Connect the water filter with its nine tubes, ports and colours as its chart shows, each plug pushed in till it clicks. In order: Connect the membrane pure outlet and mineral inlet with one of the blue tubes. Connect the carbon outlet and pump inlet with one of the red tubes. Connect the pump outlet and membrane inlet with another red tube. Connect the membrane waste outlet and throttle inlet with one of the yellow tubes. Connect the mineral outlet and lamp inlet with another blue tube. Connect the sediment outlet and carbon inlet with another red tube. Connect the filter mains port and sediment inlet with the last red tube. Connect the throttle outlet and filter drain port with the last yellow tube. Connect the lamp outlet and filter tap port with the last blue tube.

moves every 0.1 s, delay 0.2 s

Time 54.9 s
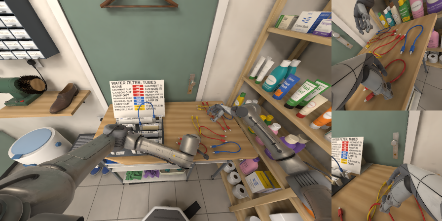C543 R574633381439579494487497599019t516526622i517576623m506547580r489543571e625609273 L544661337499600500448499415010t517468622i518430623m507453580r489456571e442604321 E503543

L500508500500500500500
L499503500
hold
hold
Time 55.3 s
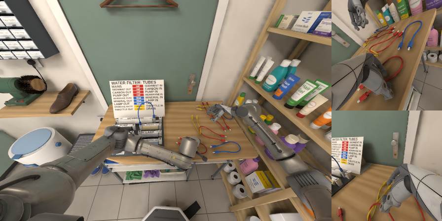C543 R574633381439579494487497599019t516526622i517576623m506547580r489543571e624609273 L545666338500600500447499415010t517468622i518430623m507453580r489456571e442606320 E503543

Lt500497500i500503500
Lt501495500i501504500
Li501504500
Lt501495500i501505500
Lt501495500i500504500
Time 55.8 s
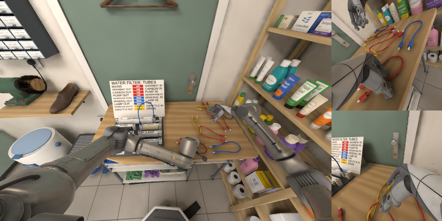C543 R574633381439579494487497599019t516526622i517576623m506547580r489543571e624609273 L544666338500600500447500415006t517465622i519433623m507453580r489456571e442606320 E503543

Lt501495500i500504500
Lt501495500i500505500
Lt501495500
L499500499t501495500i501505500
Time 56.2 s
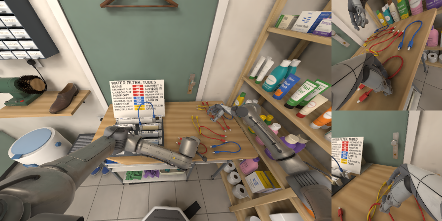C543 R574633381439579494487497599019t516526622i517576623m506547580r489543571e624609273 L544666338500600500447500415000t518459622i519438624m507453580r489456571e442606320 E503543

Lt501494500i501506500
L499501499t500498499i500502499
Lt502486494i502513493m500500499r500500499
Lt503476488i504522486m500500496r500500497
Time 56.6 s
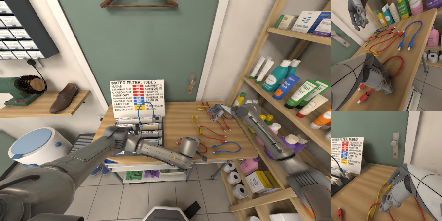C543 R574633381439579494487497599019t516526622i517576623m506547580r489543571e625609273 L545666338500600500447500415000t518458624i519440625m507453580r489456571e442606320 E503543

Lt504469483i506528481
Lt504470483m500500497r500500497
Lt504471483m500500497r500500497
Lt504471483m500500497r500500497
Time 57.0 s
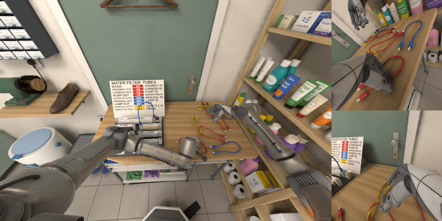C543 R574633381439579494487497599019t516526622i517576623m506547580r489543571e624609273 L545666338500600500447500415000t519455623i520440624m507453576r489456568e442606320 E503543

Lt504471483m500500497r500499497
Lt504471483m500500497r500499497
Lt504471483m500500497r500499497
L499496499t504471483m500500497r500499497
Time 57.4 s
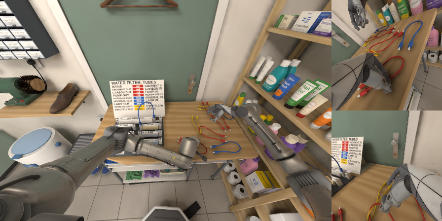C543 R574633381439579494487497599019t516526622i517576623m506547580r489543571e624609273 L545666338500600500447500415000t519455623i520441624m507453573r489455564e442606320 E503543

L499490499t504471483m500499497
L499478501500498498500t504471483r500499498
L499463503500496496500t504471483r500499499
L499450506499494494500t504471483e495484511
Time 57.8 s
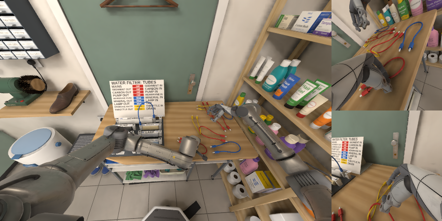C543 R574633381439579494487497599019t516526622i517576623m506547580r489543571e624609273 L544664338500600500448500415000t519455623i520441624m507452569r489454561e442605320 E503543

L500443509499492491500t504471483e494482512
L500440512499491490500t504471483e495483511
L500440512498491490500t504471483e496485509
L500440514498490490500t504471483e498485509
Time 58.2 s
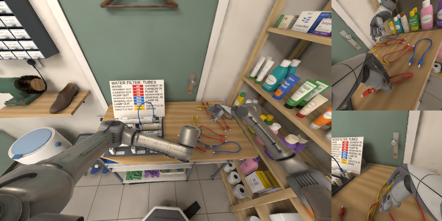C543 R574633381439579494487497599019t516526622i517576623m506547580r489543571e624609273 L545643342511599499457504410000t519455623i520441624m507452568r489453560e439600324 E503543

L500442516498490489500t504471483e500484509
L501443521497490489500t504471483e501484509
L502446526497490489500t504471483e503483509
L502450531496490489500t504471483e505483509
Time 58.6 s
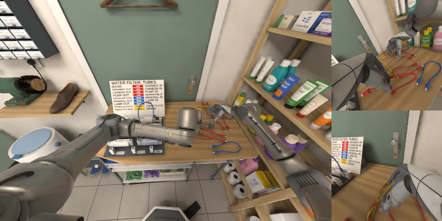C543 R574633381439579494487497599019t516526622i517576623m506547580r489543571e624609273 L546618348527596499471507405000t519455623i520441624m507452568r489453560e438594328 E503543

L503453536496490489500t504471483e506483508
L504458540496491489500t504471483e508484507
L505464542496491489500t504471483e509486506
L504474537497493491500t504471483e509489505
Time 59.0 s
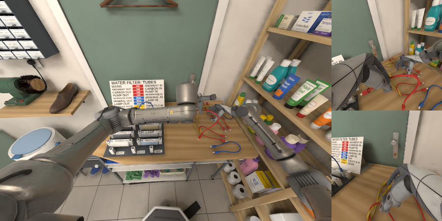C543 R574633381439579494487497599019t516526622i517576623m506547580r489543571e625609273 L549597363542591497486504401000t519455623i520441624m507452568r489453560e440586331 E503543

L502483528498495494500t504471483i506527481
L501490516499497496500t504471483
L499495506t504471483
Lt504471483
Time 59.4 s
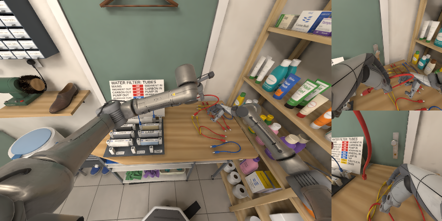C543 R574633381439579494487497599019t516526622i517576623m506547580r489543571e624609272 L551587377552585497495499400000t519455623i519441624m507452568r489453560e443581333 E503543

Lt504471483
Lt504471483
Lt504471483
Lt504471483
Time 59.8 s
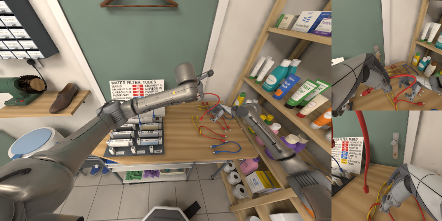C543 R574633381439579494487497599019t516526622i517576623m506547580r489543571e625608272 L551586378553585497495500400000t519455623i519441624m507452568r489453560e444581334 E503543

Lt504471483
Lt504471483
Lt504471483
Lt504471483
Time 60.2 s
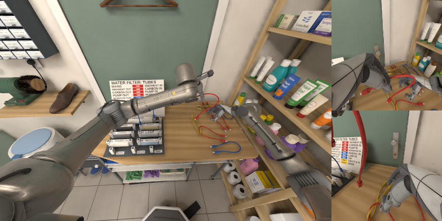C543 R574633381439579494487497599019t516526622i517576623m506547580r489543571e625608272 L551586378553585497495500400000t519455623i519441624m507452568r489453560e443581333 E503543

Lt504471483
Lt504471483
Lt504471483
Lt504471483
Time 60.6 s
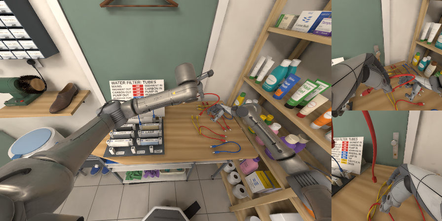C543 R574633381439579494487497599019t516526622i517576623m506547580r489543571e625608272 L551586378553585497495500400000t519455623i519441624m507452568r489453560e443581333 E503543

Lt504471483
Lt504471483
Lt504471483
Lt504471483
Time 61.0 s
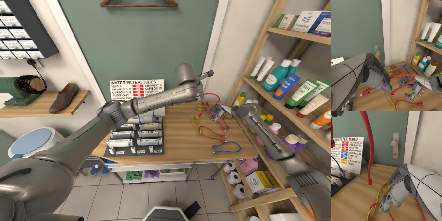C543 R574633381439579494487497599019t516526622i517576623m506547580r489543571e625609272 L551586378553585497495500400000t519455623i519441624m507452568r489453560e443581333 E503543

Lt504471483
Lt504471483
Lt504471483
Lt504471483
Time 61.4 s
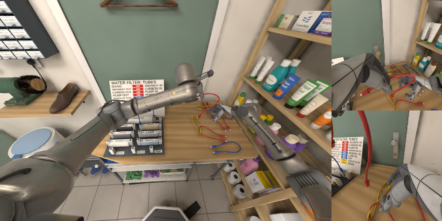C543 R574633381439579494487497599019t516526622i517576623m506547580r489543571e625609272 L551586378553585497495500400000t519455623i519441624m507452568r489453560e443581333 E503543

Lt504471483
Lt504471483
Lt504471483
Lt504471483
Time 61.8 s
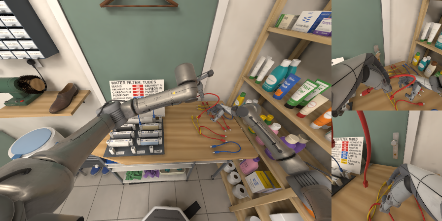C543 R574633381439579494487497599019t516526622i517576623m506547580r489543571e625608272 L551586378553585497495500400000t519455623i519441624m507452568r489453560e443581333 E503543

Lt504471483
Lt504471483
Lt504471483
Lt504471483
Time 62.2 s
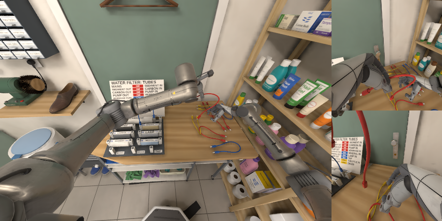C543 R574633381439579494487497599019t516526622i517576623m506547580r489543571e625608272 L551586378553585497495500400000t519455623i519441624m507452568r489453560e443581333 E503543

R498499499500501501500 Lt504471483
R494499496500504504500 Lt504471483
R488500493501508508500 Lt504471483
R478500491501513513500 Lt504471483
R470498491500514515500 Lt504471483
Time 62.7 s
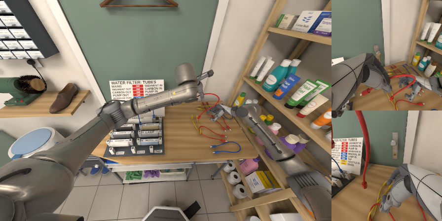C543 R573633381437578496490497599019t516526622i517576623m506547580r489543571e624610271 L551586378553585497495500400000t519455623i519441624m507452568r489453560e443581333 E503543

R467495494500510511500 Lt504471483
R470493497500505506500 Lt504471483
R477494499 Lt504471483
R486495500 Lt504471483
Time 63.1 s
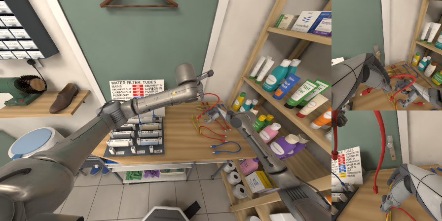C543 R562631379425565508507496600019t516526622i517576623m506547580r489543571e617620264 L551586378553585497495500400000t519455623i519441624m507452568r489453560e443581334 E503543

R493497500 Lt504471483
Lt504471483
Lt504471483
Lt504471483
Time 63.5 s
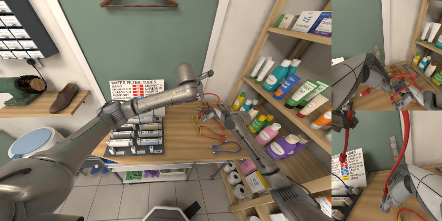C543 R556630379424564509509497600019t516526622i517576623m506547580r489543571e613623265 L551587378553585497495500400000t519455623i519441624m507452568r489453560e444581333 E503543

Rt500502500i500498500 Lt504471483
Rt501505500i501496500 L499499499t504471483
Ri501496500 Lt504471483
Rt501505500i501496500 Lt504471483
Rt501505500i500496500 Lt504471483
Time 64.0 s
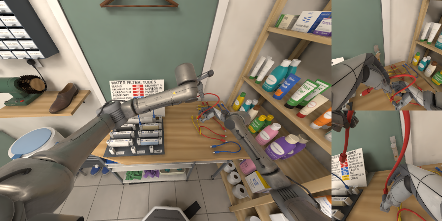C543 R556630379423564509509497600015t516529622i518573623m506547580r489543571e613623265 L551586378553585497495500400000t519455623i519441624m507452568r489453560e444581333 E503543

Rt501505500i500496500 Lt504471483
Rt501505500i500496500 Lt504471483
Rt501505500i500495500 Lt504471483
Rt501505500i500495500m500501501 Lt504471483
